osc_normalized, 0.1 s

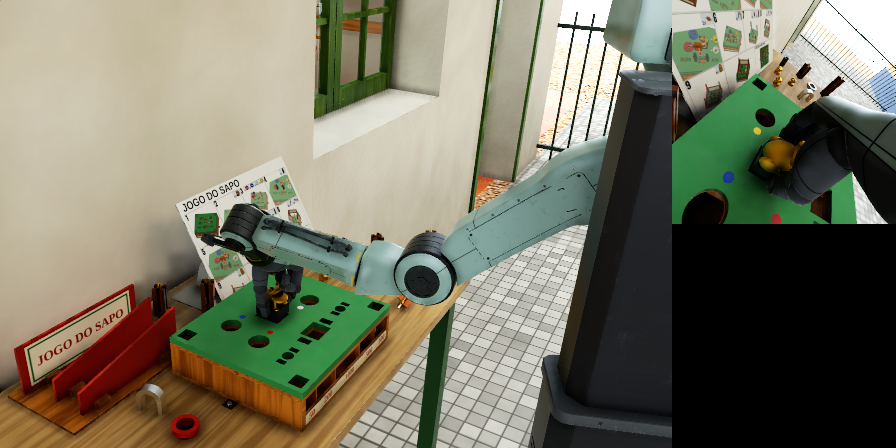R 330 595 123, 0 1 -100, 93 -38 -1, 38, tips 20 27 149, 31 84 150, 8 84 149, -13 52 67. Base. Camera -818 322 857, 90 12 -42, 14 -99 4

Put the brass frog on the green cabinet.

[0.000, 0.002, -0.003, 0.006, 0.003, 0.007, 0.60, 0.000, 0.000, 0.000, 0.000, 0.000, 0.000, 0.000, 0.000, 0.000, 0.000, 0.000, 0.000, 0.000, 0.000, 0.000]
